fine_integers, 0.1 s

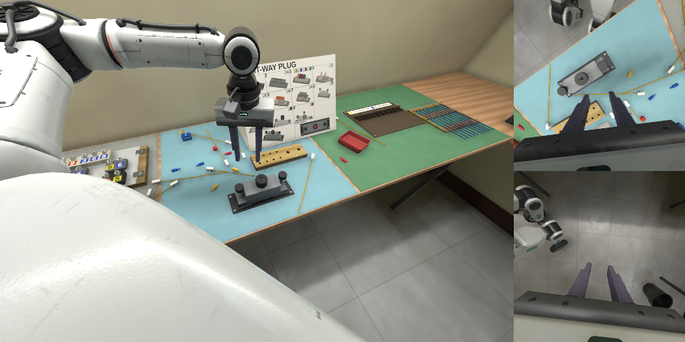R 360 -421 147, 0 0 -100, 74 -67 0, 38. L 424 247 133, 0 0 -100, -47 88 0, 47. Base. Head 31 50. Camera 136 40 486, 55 34 -76, 52 -85 0
36007,-42065,14686,28672,12809,31,3827,42352,24684,13325,-7574,30468,-2,4664,0,0,0,5486,8697

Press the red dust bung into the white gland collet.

36017,-42051,14690,28668,12806,24,3827,44026,29809,11925,-7441,30501,-2,4664,-3,4,-2,5471,8697
